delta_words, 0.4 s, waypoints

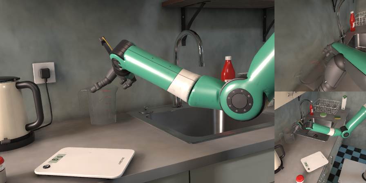R -118 153 1092, -62 62 48, 61 0 79, 119, tips 21 -26 144, 30 142 145, 6 143 146. Camera 1213, -1 16 99, 100 5 0

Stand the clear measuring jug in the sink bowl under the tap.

R left 26 down 26 away 21 tipaway 0t500509503i500493502m500497501
